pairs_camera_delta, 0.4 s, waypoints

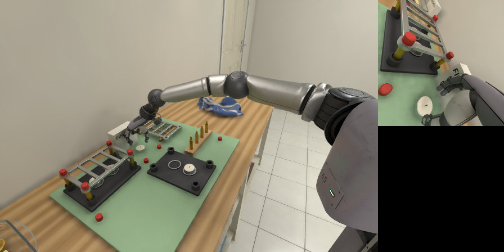R -208 62 751, 3 86 51, -99 9 -10, 49, tips 13 9 104, 20 70 105, 5 70 106, -9 34 55. Base. Camera 497, -2 -86 -51

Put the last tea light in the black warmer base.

position x=+1 y=+30 z=+18 rotation rx=+0.2 ry=-0.1 rz=+0.2 grip=-9 thumb thumb_x=+0 thumb_y=+5 thumb_z=+0 index index_x=+0 index_y=-5 index_z=+0 middle middle_x=+0 middle_y=-5 middle_z=+0 ring ring_x=+0 ring_y=+0 ring_z=+0 | base forward=+0 left=+0 turn_left=+0.0
